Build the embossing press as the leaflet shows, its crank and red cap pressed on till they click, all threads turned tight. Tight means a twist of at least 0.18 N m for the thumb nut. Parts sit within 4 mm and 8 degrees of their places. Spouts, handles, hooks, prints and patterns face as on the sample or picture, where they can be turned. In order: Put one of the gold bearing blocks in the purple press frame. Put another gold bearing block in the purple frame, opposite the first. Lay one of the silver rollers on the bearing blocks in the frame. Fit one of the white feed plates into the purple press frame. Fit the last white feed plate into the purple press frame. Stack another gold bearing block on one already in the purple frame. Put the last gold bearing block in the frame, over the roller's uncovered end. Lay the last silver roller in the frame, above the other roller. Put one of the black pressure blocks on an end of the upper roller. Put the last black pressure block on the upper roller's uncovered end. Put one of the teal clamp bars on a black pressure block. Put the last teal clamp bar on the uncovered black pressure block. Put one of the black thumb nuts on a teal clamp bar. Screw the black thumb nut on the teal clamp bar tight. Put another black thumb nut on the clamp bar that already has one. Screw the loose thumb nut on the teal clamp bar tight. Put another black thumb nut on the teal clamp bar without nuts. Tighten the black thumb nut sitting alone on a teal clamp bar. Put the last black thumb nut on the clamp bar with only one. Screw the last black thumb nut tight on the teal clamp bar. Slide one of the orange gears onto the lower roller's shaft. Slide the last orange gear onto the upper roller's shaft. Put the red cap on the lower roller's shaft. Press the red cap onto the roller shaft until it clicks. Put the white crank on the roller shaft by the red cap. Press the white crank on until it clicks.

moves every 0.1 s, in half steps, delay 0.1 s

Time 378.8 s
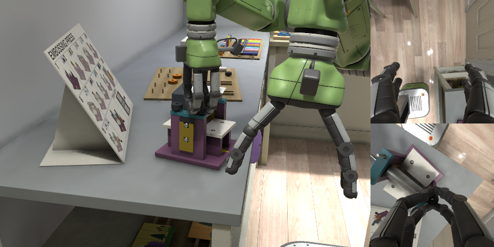C521 R508570465500600500502500400000t519499642i518506648m482505646r482496646e563526517 L535562376487597479404493528126t518574647i518426647m482426647r482574647e582535447

R503496502500608500500
R503496502500606500500r500540467
R504496500500606500500m500460468
R503496502500608500500
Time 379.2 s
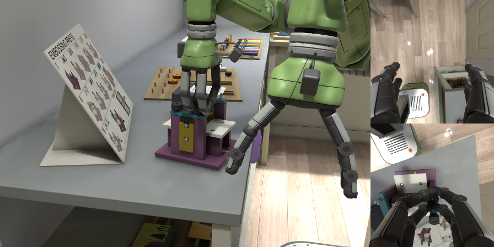C521 R508570465500600500437500423000t519500642i518506648m482505645r482499645e563527517 L535562376487597479404493528126t518574647i518426647m482426647r482574647e582535447

R505496503500608500500
R507496504500608500500
R508498502500584500500t500522485m500458467
R506500501500540500500
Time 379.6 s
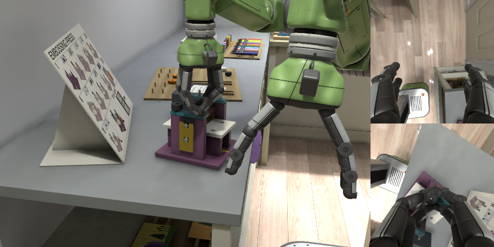C521 R508570465500600500400500491000t519500642i518506648m482506646r482499645e563527517 L535562376487597479404493528126t518574647i518426647m482426647r482574647e582535447

hold
R506500501500502500500m500457466
hold
hold
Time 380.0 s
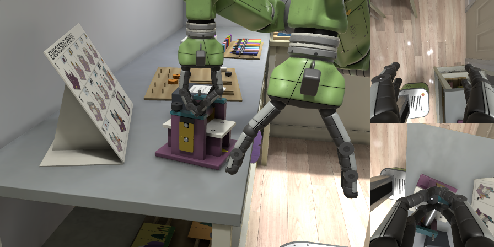C521 R508570465500600500400500502000t519500642i518506648m482507647r482499645e563527517 L535562376487597479404493528126t518574647i518426647m482426647r482574647e582535447

Rt499520487i500459467m500460469r500535472
Rt499508496i500475483m500475485r500519487
Rt499493503i500497496m500497497r500498499
Rt500488505i500505499m500505500r500489502
hold
Rt500490504r500490502
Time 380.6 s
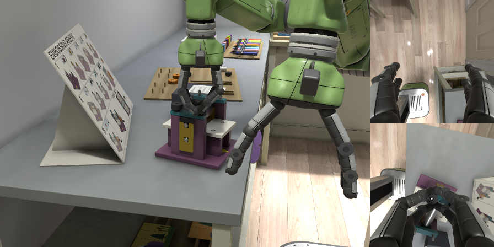C521 R508570465500600500400500502000t519494644i518510647m482510646r482495645e563527517 L535562376487597479404493528126t518574647i518426647m482426647r482574647e582535447

Rt499495501i500502500r500491502
Rt500499500r500494501
R502500504500474500500r500499501
R501500503500434500500r500501500
